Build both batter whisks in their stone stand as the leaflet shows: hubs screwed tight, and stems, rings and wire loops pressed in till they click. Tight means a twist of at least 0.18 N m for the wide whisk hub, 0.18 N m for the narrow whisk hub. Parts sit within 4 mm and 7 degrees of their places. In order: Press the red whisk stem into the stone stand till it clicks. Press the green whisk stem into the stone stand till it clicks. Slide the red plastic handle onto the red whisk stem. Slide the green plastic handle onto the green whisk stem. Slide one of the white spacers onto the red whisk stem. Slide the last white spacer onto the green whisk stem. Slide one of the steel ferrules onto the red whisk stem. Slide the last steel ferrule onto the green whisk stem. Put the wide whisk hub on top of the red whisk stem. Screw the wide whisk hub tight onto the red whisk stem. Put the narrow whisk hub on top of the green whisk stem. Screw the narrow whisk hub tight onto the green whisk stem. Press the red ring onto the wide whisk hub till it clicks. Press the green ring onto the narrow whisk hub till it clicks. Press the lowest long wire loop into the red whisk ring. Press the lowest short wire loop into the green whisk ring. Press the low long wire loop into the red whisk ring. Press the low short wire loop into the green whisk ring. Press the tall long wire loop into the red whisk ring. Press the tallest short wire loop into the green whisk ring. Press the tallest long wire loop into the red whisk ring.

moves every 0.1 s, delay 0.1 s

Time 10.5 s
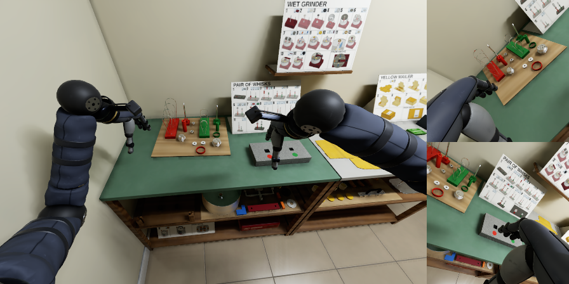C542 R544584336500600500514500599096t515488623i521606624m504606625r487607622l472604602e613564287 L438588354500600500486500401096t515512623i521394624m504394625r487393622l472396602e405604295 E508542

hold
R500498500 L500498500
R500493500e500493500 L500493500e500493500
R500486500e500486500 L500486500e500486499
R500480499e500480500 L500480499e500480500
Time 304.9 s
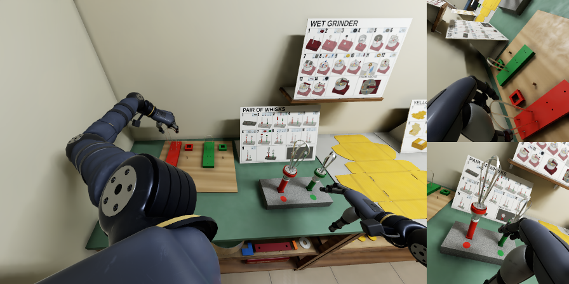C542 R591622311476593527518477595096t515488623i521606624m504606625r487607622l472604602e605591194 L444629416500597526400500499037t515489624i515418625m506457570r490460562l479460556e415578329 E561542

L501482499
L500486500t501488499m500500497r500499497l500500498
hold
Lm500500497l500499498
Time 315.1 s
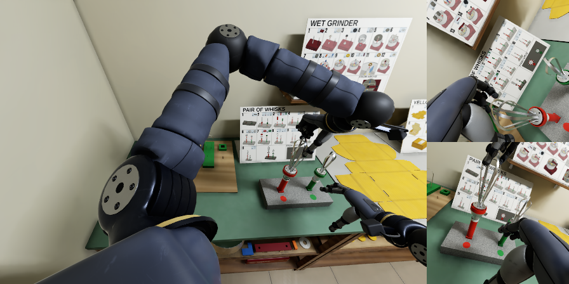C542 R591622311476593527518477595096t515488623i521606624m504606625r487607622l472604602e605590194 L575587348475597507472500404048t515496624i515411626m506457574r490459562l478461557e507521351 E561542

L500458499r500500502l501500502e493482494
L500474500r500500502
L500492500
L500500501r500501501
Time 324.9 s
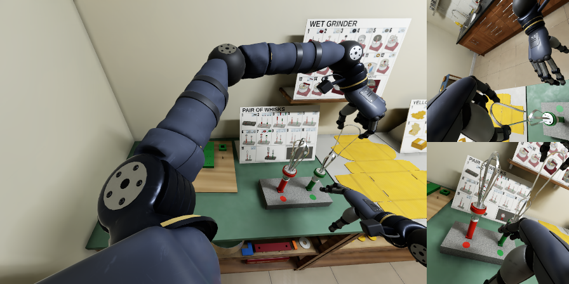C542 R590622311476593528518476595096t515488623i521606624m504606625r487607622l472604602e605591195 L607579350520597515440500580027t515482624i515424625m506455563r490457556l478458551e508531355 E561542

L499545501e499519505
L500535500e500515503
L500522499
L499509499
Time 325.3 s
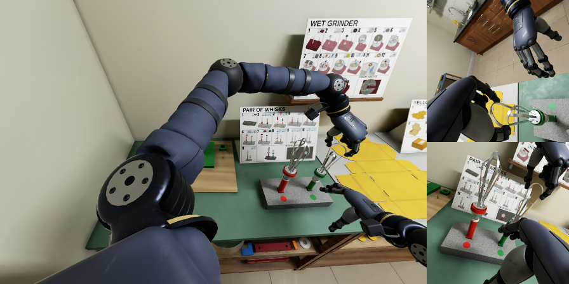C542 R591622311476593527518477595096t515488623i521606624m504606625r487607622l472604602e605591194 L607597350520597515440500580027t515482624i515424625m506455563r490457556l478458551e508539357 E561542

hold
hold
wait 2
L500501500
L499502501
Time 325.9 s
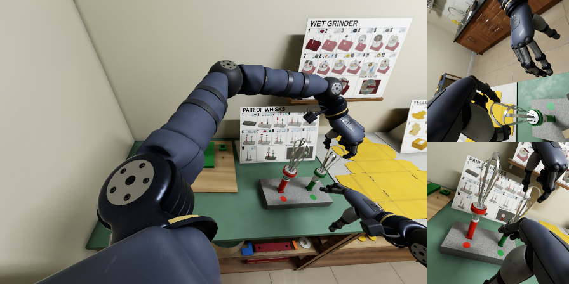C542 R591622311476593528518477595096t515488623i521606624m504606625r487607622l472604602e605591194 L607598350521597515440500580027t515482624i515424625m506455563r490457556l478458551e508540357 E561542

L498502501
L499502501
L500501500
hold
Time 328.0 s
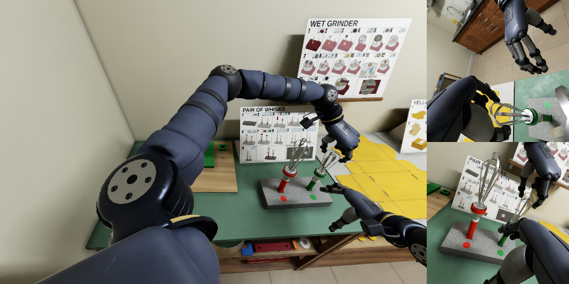C542 R591622311476593528518477595096t515488623i521606624m504606625r487607622l472604602e605591195 L607604350521597515440500580027t515482624i515424625m506455563r490457556l478458551e508543357 E561542

L499513500t502488498
L499514500
L500511501
L499512501
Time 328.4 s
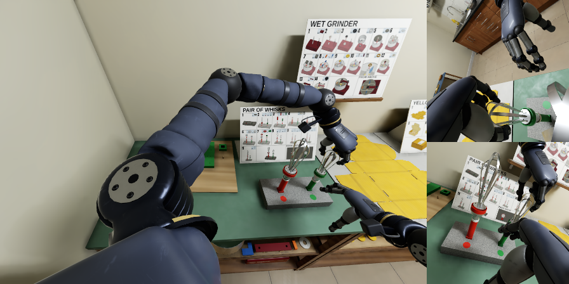C542 R591622311476593528518476595096t515488623i521606624m504606625r487607622l472604602e605591195 L607607350521596515440501580026t515482624i515426625m506455562r490457556l478458551e508545358 E561542

L499512501500501501500e502500499
Le503499499
L499505501
L499499501
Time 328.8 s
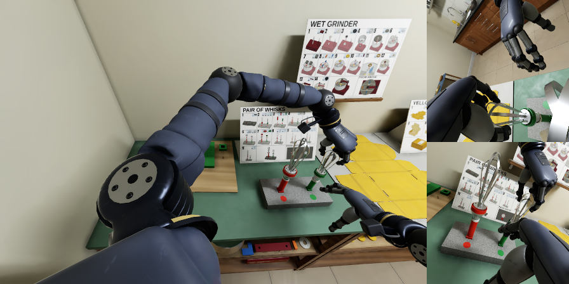C542 R591622311476593528518476595096t515488623i521606624m504606625r487607622l472604602e605591195 L607607350522596515440501580026t515482624i515427625m506455561r490457556l478458551e509544358 E561542

L500496501
L500493501
hold
L499494499
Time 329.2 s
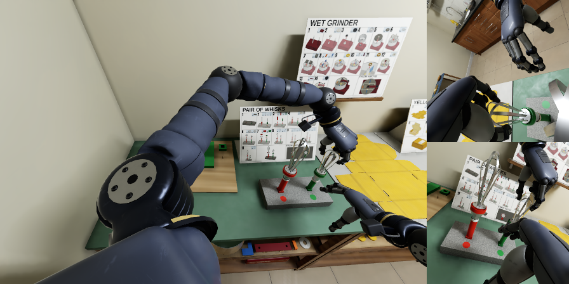C542 R590622310476593527518477596096t515488623i521606624m504606625r487607622l472604602e605591194 L606606350521597515441500581026t516482624i515426625m506455562r490457556l478458551e508543357 E561542

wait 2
Lt500491499i500508499
Lt500497500i500503500
Lt500501500i500499500
Lt500502500i500498500
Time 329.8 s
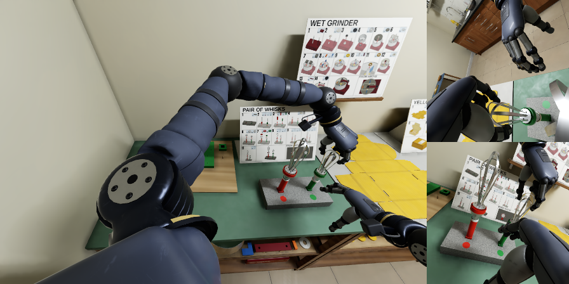C542 R590622310476593527518477595096t515488623i521606624m504606625r487607622l472604602e605590194 L606606350521597515441500581027t516482624i515425626m506455562r490457556l478458551e508543357 E561542

Lt500503500i500497500
Lt500504500i500497500
L500501500t499511500i500489500m500501505r500500503l500502504
Lt499514500i500486500m500501506r500501504l500501503
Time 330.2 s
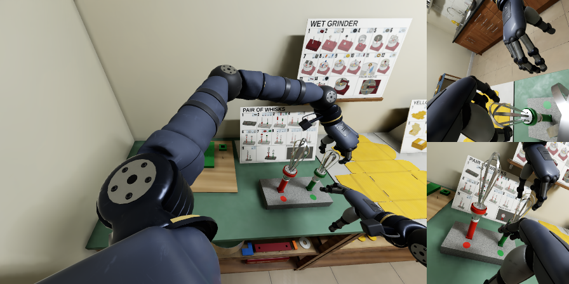C542 R591622311476593528518476595096t515488623i521606624m504606625r487607622l472604602e605591195 L606605350521597515441500580032t516486625i515421626m506455562r490457556l478458551e508543357 E561542

Lt499511500m500499507r500502507l501502506
Lm500500506r500501504l500501502
Lm500500505r500499503l500500502
Lm500501504r500500502l500500502
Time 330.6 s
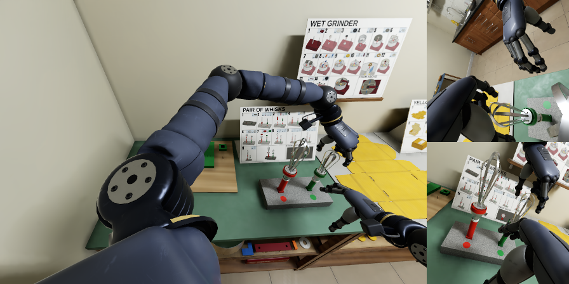C542 R591622311476593528518477595096t515488623i521606624m504606625r487607622l472604602e605591195 L607605350521597515441500580052t515499625i515408626m506456570r490459562l478460556e508543357 E561542

L500498500
L500486500
L499472501r500500502l500500502
L493463503500499500500r500500502
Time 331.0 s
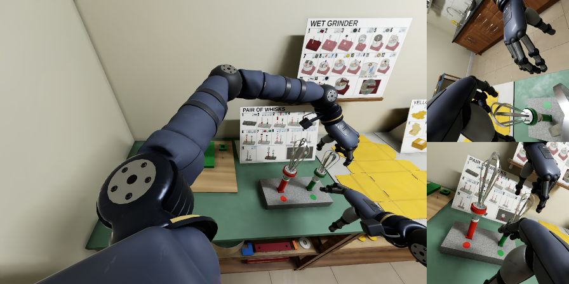C542 R591622311476593527518477595096t515488623i521606624m504606625r487607622l472604602e605591194 L606603350521597515441500581052t515499625i515408626m506457574r490459564l478460558e508542357 E561542

L484462508500498500500r500501501l501500501e483480502
L472473518500496500500r500501501
L462488528500495500500
L458498534500495501500
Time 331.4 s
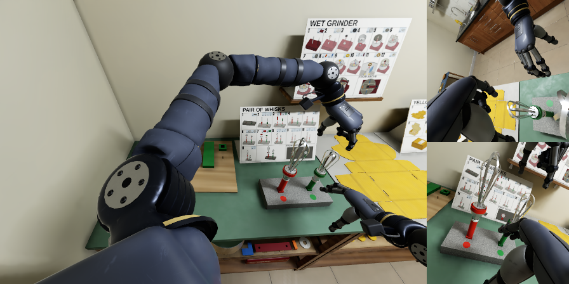C542 R590622311476593528518476595096t515488623i521606624m504606625r487607622l472604602e605591195 L600588355521596516438500578052t515499625i515408626m506457574r490460566l479460559e499535359 E561542

L461501538500494501500e464505507
L464502539500494500500e469505505
L467503540500493500500e473505503
L467503541500493501500
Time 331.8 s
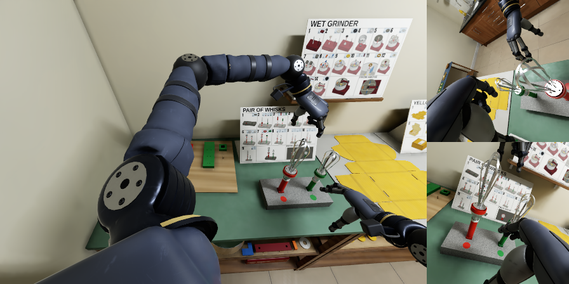C542 R591622311476593528518476595096t515488623i521606624m504606625r487607622l472604602e605591194 L583588370519596518431500573052t515499625i515408626m506457574r490460566l479460559e483538362 E561542

L468504542500493501500
L468505543500492500500
L467504543500492500500
L466504541500492500500e484503499
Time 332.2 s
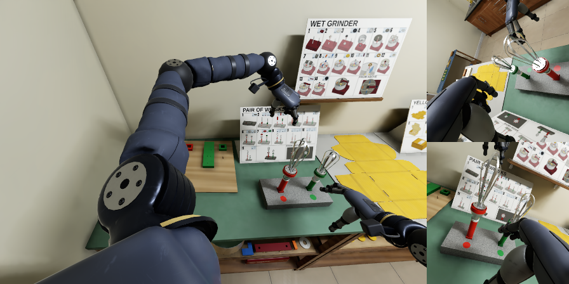C542 R591622311476593528518477595096t515488623i521606624m504606625r487607622l472604602e605591194 L568590389517597520424500564052t515499625i515408626m506457574r490460566l479460559e474542363 E561542

L465504539500492501500
L463503537501492501500
L460504534500491500500
L457505531500491500500
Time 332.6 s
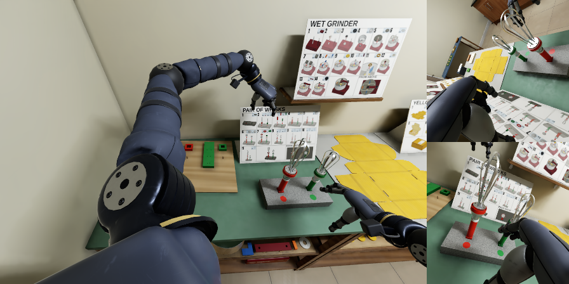C542 R591622311476593528518476595096t515488623i521606624m504606625r487607622l472604602e605591195 L552592407514597521416500555052t515499625i515408626m506457574r490460566l479460559e467544363 E561542

L454505526500491500500
L452504521501492500500
L450504517501492501500
L449504511500491501500
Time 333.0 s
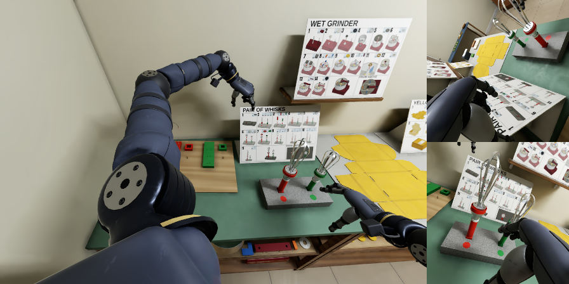C542 R591622311476593528518477595096t515488623i521606624m504606625r487607622l472604602e605591194 L532594418512597523410500543052t515499625i515408626m506457574r490460566l479460559e456548361 E561542

L448504508500491500500
L447504504500492500500
L447504502500492500500
L447504500500492500500e471520483
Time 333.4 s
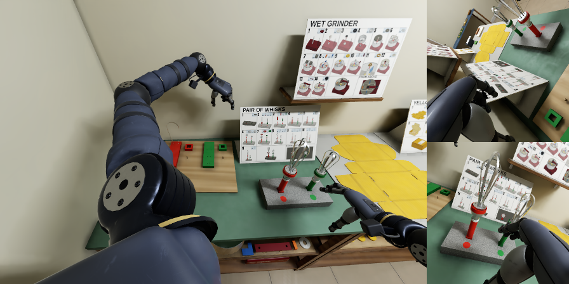C542 R591622311476593528518477595096t515488623i521606624m504606625r487607622l472604602e605591194 L509596422508597525405500531052t515499625i515408626m506457574r490460566l479460559e442554355 E561542

L447504499500492501500e473521482
L447504499500492501500e476521481
L447505499499493500500
L447506500499493500500
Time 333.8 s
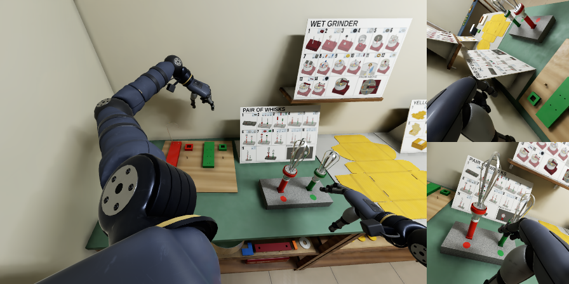C542 R591622311476593528518477595096t515488623i521606624m504606625r487607622l472604602e605591194 L485597422505596526402500519052t515499625i515408626m506457574r490460566l479460559e429563347 E561542

L448507502500493501500
L448510506500494501500
L450514509500494501500
L454520511500494500500
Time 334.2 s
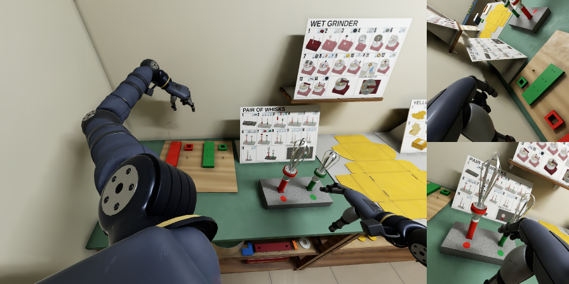C542 R591622311476593528518476595096t515488623i521606624m504606625r487607622l472604602e605591195 L462601424502597526400500509052t515499625i515408626m506457574r490460566l479460559e423567342 E561542

L460526512500495500500
L475530510500496501500
L490529505
L497518501
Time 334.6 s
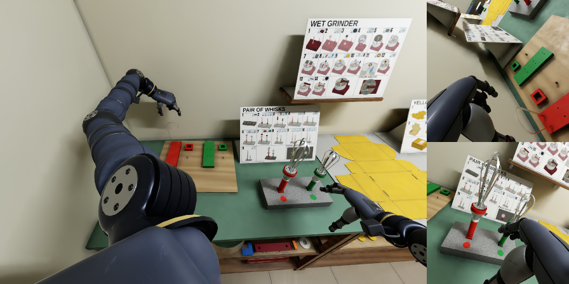C542 R591622311476593528518476595096t515488623i521606624m504606625r487607622l472604602e605591194 L445612428501597525400500501052t515499625i515408626m506457574r490460566l479460559e424568342 E561542

L499505500
hold
hold
L500511500500498500500
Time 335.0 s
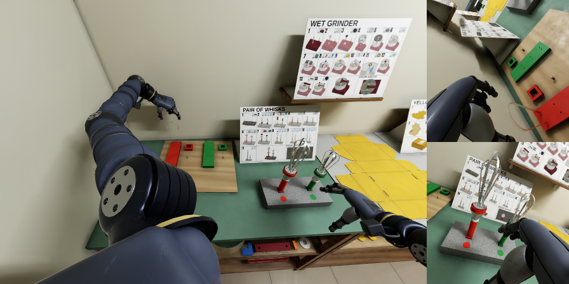C542 R591622311476593528518476595096t515488623i521606624m504606625r487607622l472604602e605591195 L444616429500597526400500501052t515499625i515408626m506457574r490460566l479460559e424568343 E561542

L500521500500497500500
L500523500
L500520500
L500516500
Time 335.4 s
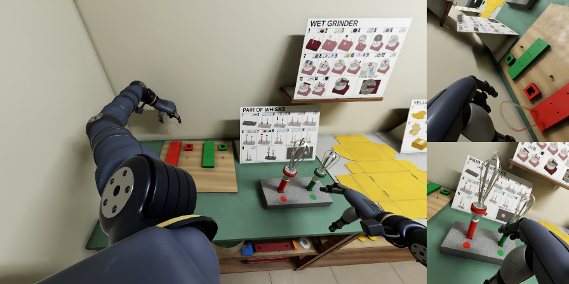C542 R591622311476593528518477595096t515488623i521606624m504606625r487607622l472604602e605591194 L444623429499597525400500498052t515499625i515408626m506457574r490460566l479460559e424570342 E561542

L500511500
L501505499
hold
L500500500
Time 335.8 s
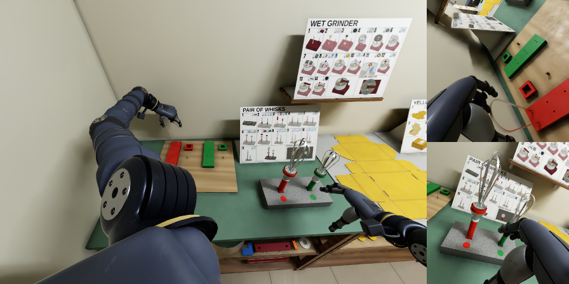C542 R591622311476593528518477595096t515488623i521606624m504606625r487607622l472604602e605591194 L444629429499597526400500498052t515499625i515408626m506457574r490460566l479460559e425572342 E561542

hold
hold
Lt500497500i500503500
Lt500489500i500510500
Lt500496500i500503500r500500499
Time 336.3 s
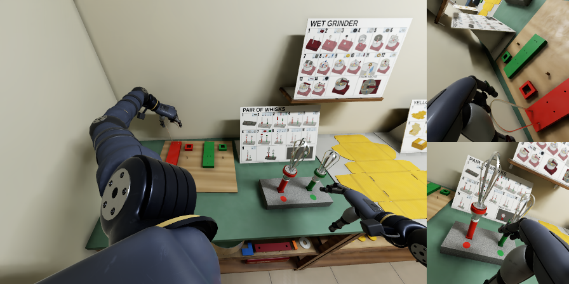C542 R591622311476593528518477595096t515488623i521606624m504606625r487607622l472604602e605591194 L444629429499597526400500498052t515499625i515408626m506457574r490460566l479460559e425572342 E561542

Lr500500499
Lt500497500i500503500
Lt500497500i500503500r500500501
hold
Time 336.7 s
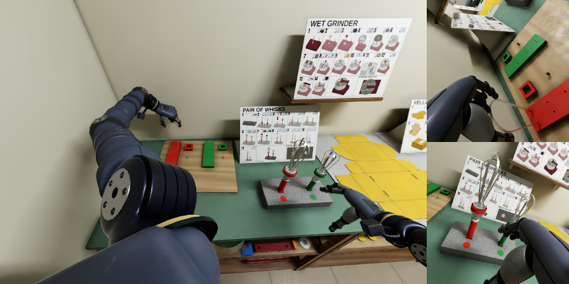C542 R591622311476593528518477595096t515488623i521606624m504606625r487607622l472604602e605591194 L444629429499597526400500498044t515494625i515413626m506457574r490460566l479460559e425572342 E561542

Lt501500500
Lt500495500i500505500m500500499r500500499
Lt500491500i500509500m500500497r500500497l500500497
L500499499t500489499i501510499
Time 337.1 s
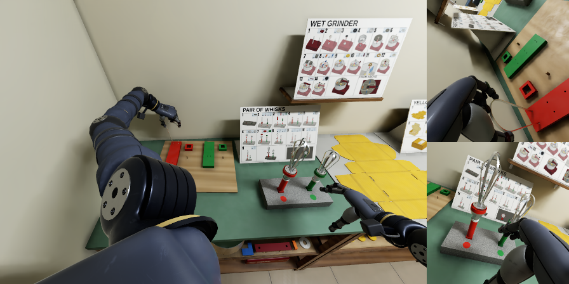C542 R591622311476593528518477595096t515488623i521606624m504606625r487607622l472604602e605591194 L444629429499597526400500498041t515492625i515415626m506457574r490460566l479460559e425572343 E561542

L500496499t501488499i501511499m500500497r500500497
L500492500i501511499m500500497r500500497l501500498
L500488500t500488499i500512499m500500497r500500497l501499498
L500485500m500500497r500500497l501499498
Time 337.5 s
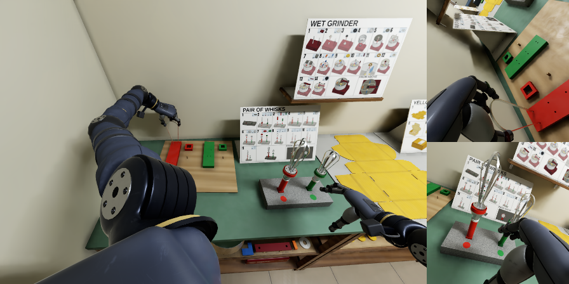C542 R591622311476593528518477595096t515488623i521606624m504606625r487607622l472604602e605591194 L444626429499597526400500498039t515490624i515416625m506456570r490460562l479460556e425572342 E561542

L500483499m500500497r500500497l500500498
L500483499
L500489500m500500497r500499497l500500498
hold
